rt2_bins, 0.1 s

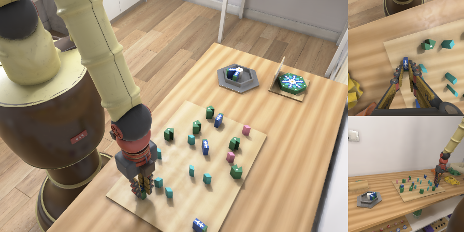R 518 9 54, 0 -1 -100, 0 100 -1, 13. Camera 855 -209 773, -47 48 -74, 71 70 1

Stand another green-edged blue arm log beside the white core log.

0 128 131 136 128 128 128 255
